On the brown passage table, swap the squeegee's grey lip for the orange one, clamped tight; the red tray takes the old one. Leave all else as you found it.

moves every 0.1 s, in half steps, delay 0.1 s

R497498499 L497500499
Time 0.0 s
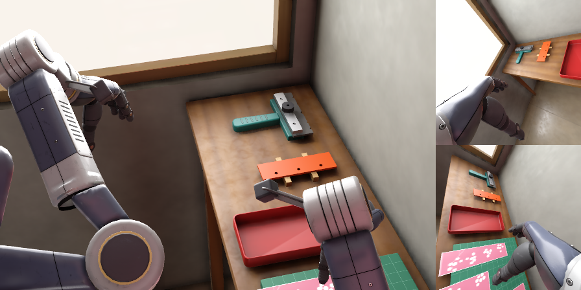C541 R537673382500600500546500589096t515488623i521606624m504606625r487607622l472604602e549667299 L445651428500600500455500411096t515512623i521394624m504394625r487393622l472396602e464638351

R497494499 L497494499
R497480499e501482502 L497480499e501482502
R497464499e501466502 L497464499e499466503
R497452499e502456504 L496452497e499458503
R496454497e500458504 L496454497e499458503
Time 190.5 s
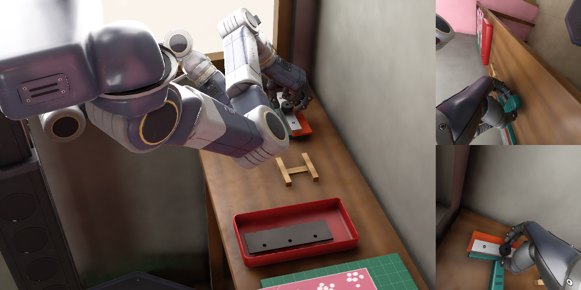C541 R532699509500600500600500498034t515522624i524571625m506572626r490541559l479540553e509662432 L505705503558576528469488595026t515475624i524434625m506434625r490457556l478458551e404686487

R497498499500402500500r500500502l500500502
R499498498500402500500e526508424
R501498497500402500500t500501500r500500502l501500502
R501498497501404502500r500500502l501500502
R500498500501406502500r500500502
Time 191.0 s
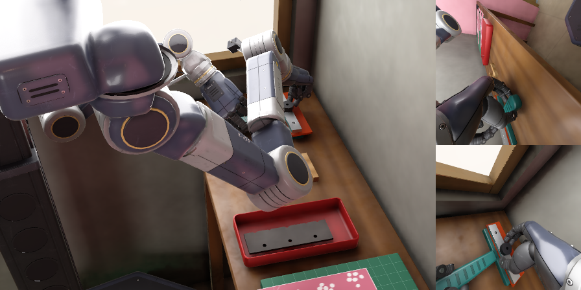C541 R531699509501600499568500574035t515522624i524571625m506572626r490541563l478540557e517665411 L505705503558576528469488595026t515475624i524434625m506434625r490457556l478458551e404686487

R502498499501410502500r500500502l500500502
R502498499501412502500
R502498499501412502500r500499501
R500496500501436502500e518468527
R498494501503472501500
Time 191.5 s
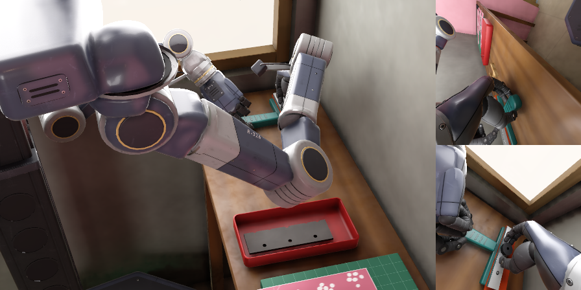C541 R531699509501600499486501599034t515522624i524571625m506572626r490541566l478539560e523658409 L505705503558576528469488594026t515475624i524434625m506434625r490457556l478458551e404686487

hold
R499498498500500500500
Lt502466487m500515494
hold
hold
hold
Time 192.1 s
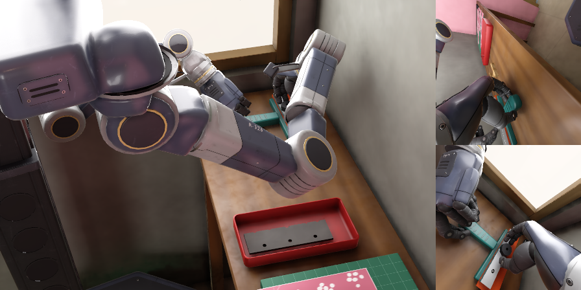C541 R532698509501600501466500594034t515522624i524571625m506572626r490540566l478539560e525656411 L505705503558576528469488594026t515475624i524434625m506434625r490457556l478458551e404686487

Rt500501500i500499500m500498500
R499496498498502501500t500509500i500491500m500494500
R500494500498504501500t500510500i500490500
R498496501498504501500t500505500i500494500m500494500
R497496499500506500500t500504499i499497499m500497499
R499498498500510500500t501515495i498493497m500493496r500501498l501500498
R499498498500520500500t503525491i498489496m499489495r500500497
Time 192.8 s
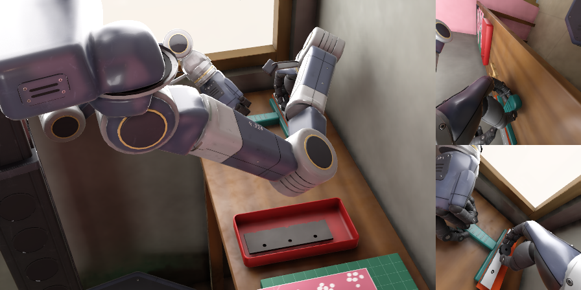C541 R532698509500600499469501595024t515527625i524565626m507567626r490540566l478539560e525655411 L505705503558576528469488594026t515475624i524434625m506434625r490457556l478458551e404686487

R499498498500548500500t503528490i498487496m499487495r500500497l501500497
R498498496499576498500i498487496m499487495r500500497
R497496499501588497500r500500497l501500497
R498496501502590499500r500500497
R500498500500590500500r500500497l500500498
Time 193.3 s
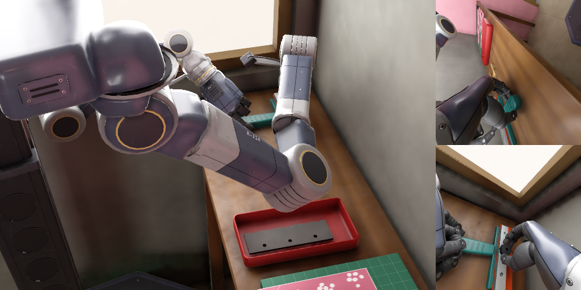C541 R531698509500600499521501598021t514529624i524564625m506566625r490540562l479539556e522661407 L505705503558576528469488595026t515475624i524434625m506434625r490457556l478458551e404686487

R500498500499592498500r500501497l500500498e480508544
R500498500499592498500
R499498498499592498500t504527490r500501498l500501498
R499498498499592498500
R499496498499590498500e476478582
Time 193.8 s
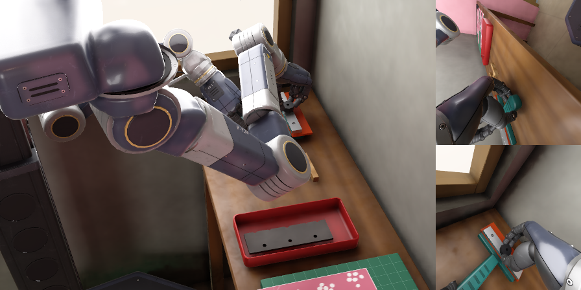C541 R532698509499600500588501547021t513529624i524564625m506566625r491541558l479540553e515664419 L505705503558576528469488595026t515475624i524434625m506434625r490457556l478458551e404686487

R499496498499590498500t506527490r499501499l500501499
R499498498500584500500
R497498499498552501500 Lt504466487
R496498497498518501500m500486494r500502499l500501499
R498496496500504500500
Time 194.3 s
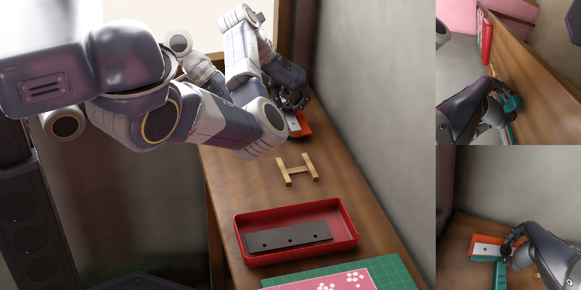C541 R532698509500600500597500475021t512529624i524564625m506567626r490542556l478541551e508658438 L505705503558576528470488595026t514475624i524434625m506434625r490457556l478458551e404686487

hold
Rt509526490
R497498499
hold
hold
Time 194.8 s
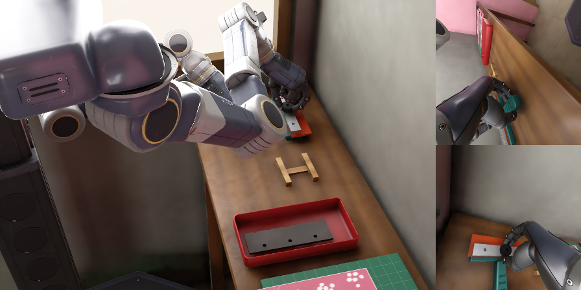C541 R532698509500600500596500474021t512530624i524564625m507567626r490543556l478542551e507658439 L505705503558576528470488595026t515475624i524434625m507434625r490457556l478458551e404686487

R499498498500530500500
R499498498500560500500
R497496499500564500500
R497496499500556500500t510526490m499485494 Lt505466487
R496498497500534500500
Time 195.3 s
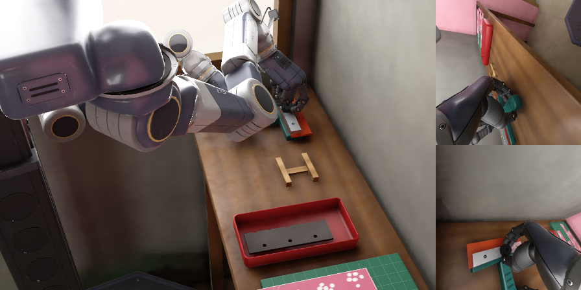C541 R532698509500600500582500443021t512530624i524564625m507567626r490543556l478542551e503653447 L505705503558576528470488595026t515475624i524434625m507434625r490457556l478458551e404686487

hold
hold
R498496496
Rt512526491i497487496
hold
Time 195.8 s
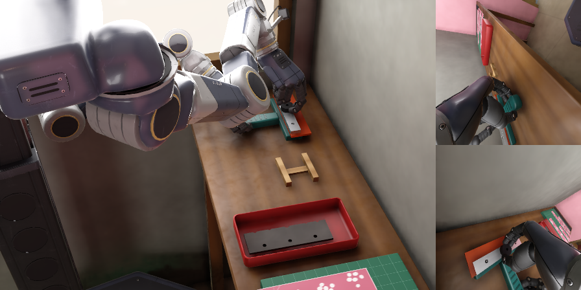C541 R532698509500600500573500432021t512530624i524564625m507567626r490543556l478542551e501650451 L505705503558576528470488595026t515475624i524434625m507434625r490457556l478458551e404686487

hold
hold
Rt506513496i499493498m499492497 Lt502482495i498509497m500508497
Rt499500500i500499500m500499500 Lt500499500i500501500m500501500
Rt500498500i500501500m500501500 Lt500501500i500498500m500499500
Rt500498500i499503500m500503500 Lt500502500i500497500m500497500
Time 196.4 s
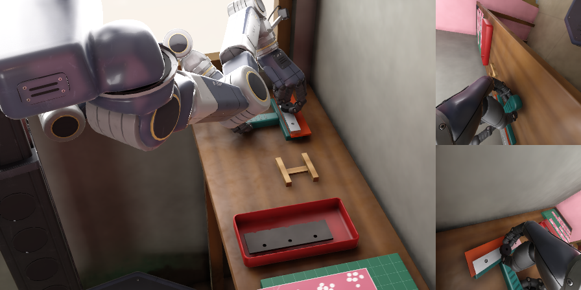C541 R532698509500600500573500432022t513529624i525565626m506568626r490543556l478542551e501650451 L505705503558576528470488595028t515477624i524434625m507433625r490457556l478458551e404686487

Rt500497500i499504500m500503500 Lt500502499i500496500m500496500
Rt501492500i499508500m500507500r500499502l500499501 Lt500506499i500492500m500492500r500501502l500501501
Rt501485500i500516499m500514499r500496504l501497503 Lt500513500i500485500m500485500r501504503l501503503
R501498497t502486500m500511499r500499505l500498504 Lt500513501i500487501m499486500r500501505l501502505
Ri500508500r500499503l500500505 Lt500508500i500488500r500501503
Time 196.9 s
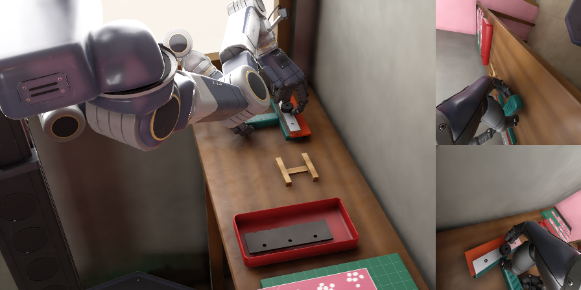C541 R531698509499600500573500432047t514517624i524579625m506580626r490541558l478540553e501650451 L505705503558576528469488594051t515487624i523421625m507420626r490459558l478461553e404686487

Rr500501504l501500505 Li500492500r500499505l500500502
Rl501499504 Li501493500m500499500l500500502
Rr500501503l501499503 Li501495500r500499503
Rr500500502 Lr500500502l500500502
hold
Rr500499501 Li502497500l501500502
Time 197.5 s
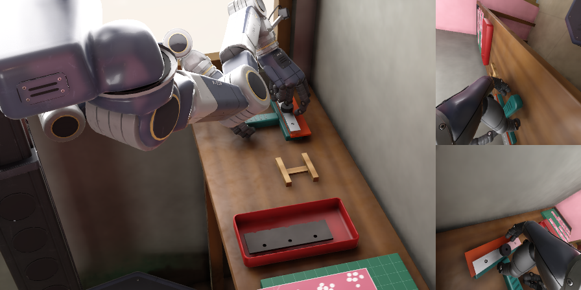C541 R532698509500600500573500432058t515511624i524583626m506583625r490541565l479539560e501650451 L505705503559576528469489594063t515492624i523413625m506415625r490459565l478461558e404686487

Rr500499501 L499500498r500501501
R499490498 L493492495t500500501i502498500
R499474498r500499501 L483480488
R498464496 L478472487i500502500
R496464497e516482501 L478474487i499503500
R496466497e527470500 L481476489i499503500
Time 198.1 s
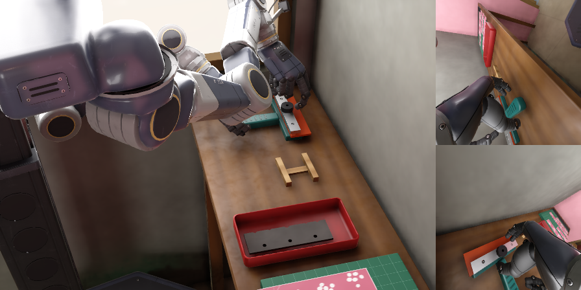C541 R531692509499600500573500432058t515511624i524583626m506583625r490540566l479539560e502649451 L502701501558576528469488594064t515492625i525412625m506415625r490460566l479461559e402685486

R496468497e543448496 L483476488
R493464495e555424494 L481474489
R485460488e553414493 L478470487
R479458481e543416492 L476470488
R471452479e533416490 L478470487
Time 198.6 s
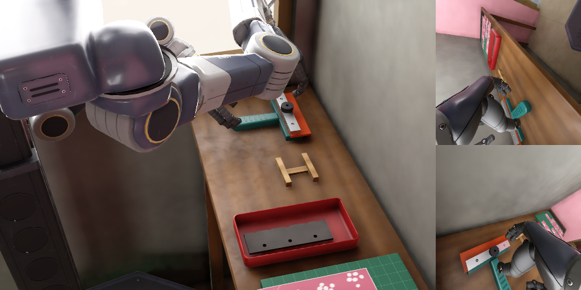C541 R529682508500600500573500432058t515511624i524583626m506583625r490540566l479539560e513633450 L496693499558576529469488594063t515492625i524414625m506415625r490460566l479461559e399684486

R461444472e528406488 L477470485
R461448472e517418494 L483476488
R471462479e506442495
R483478488e501468497 L497498499e502500499
R493492495e500490500
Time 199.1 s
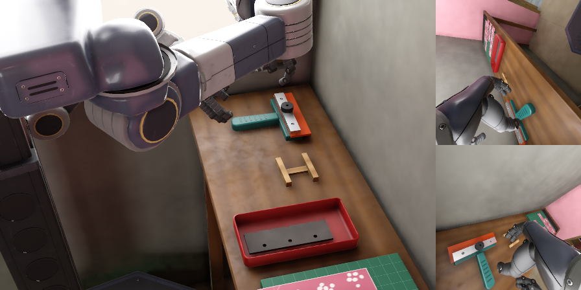C541 R521670502500600500573500432058t515511624i524583626m506583625r490540566l479539560e520612447 L492688497558576529469488594063t515492625i524414625m506415625r490460566l479461559e396683485

Re500500500
hold
hold
hold
hold
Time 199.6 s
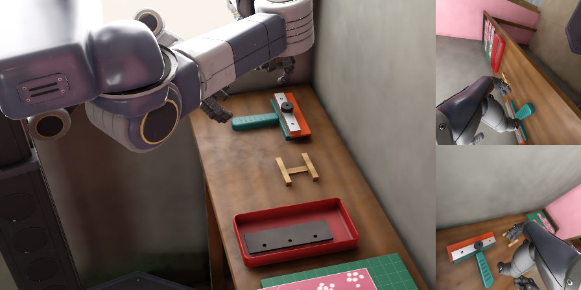C541 R520670502500600499573500432058t515511624i524583626m506583625r490540566l479539560e520610447 L492688497558576528469488594063t515492625i524414625m506415625r490460566l479461559e397683485

hold
hold
hold
hold
hold
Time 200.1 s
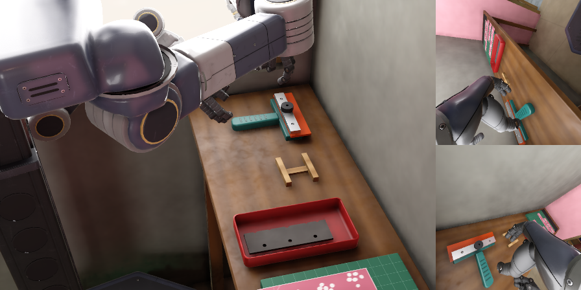C541 R520670502499600499573500432058t515511624i524583626m506583625r490540566l479539560e520610447 L492688497558576528469488594063t515492625i524414625m506415625r490460566l479461559e397683485

done
